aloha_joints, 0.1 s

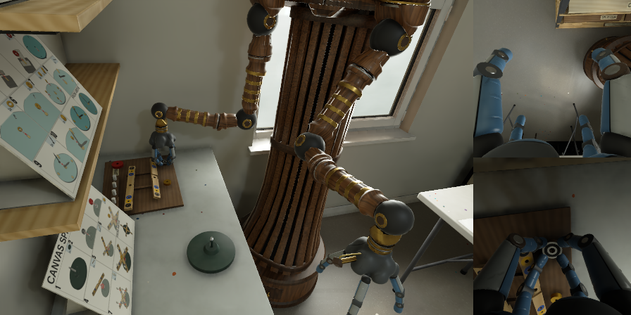R joints 34 -2 20 101 1 -100 -142, 338 -602 31, 0 0 -100, 4 100 0, 34, tips 0 -27 179, 28 0 179, 0 27 179, -26 0 179. L joints -38 35 80 98 -35 -102 41, 604 406 138, 0 0 -100, 0 -100 0, 195, tips 0 110 179, 110 0 179, 0 -110 179, -110 0 179. Torso joints 556. Base. Camera 1212 302 869, -74 -40 -55, -51 85 7
[-0.657, 0.605, 1.397, 1.705, -0.610, -1.778, 0.723, 1.00, 0.000, 0.110, 0.179, 0.110, 0.000, 0.179, 0.000, -0.110, 0.179, -0.110, 0.000, 0.179, 0.593, -0.031, 0.355, 1.771, 0.016, -1.742, -2.479, 0.18, 0.000, -0.027, 0.179, 0.028, 0.000, 0.179, 0.000, 0.027, 0.179, -0.026, 0.000, 0.179, 0.556, 0.000, 0.000, 0.000]

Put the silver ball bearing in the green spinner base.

[-0.658, 0.605, 1.398, 1.706, -0.610, -1.779, 0.723, 1.00, 0.000, 0.110, 0.179, 0.110, 0.000, 0.179, 0.000, -0.110, 0.179, -0.110, 0.000, 0.179, 0.593, -0.031, 0.355, 1.774, 0.016, -1.746, -2.481, 0.09, 0.000, -0.012, 0.171, 0.006, 0.000, 0.167, 0.000, 0.006, 0.167, -0.005, 0.000, 0.167, 0.556, 0.000, 0.000, 0.000]
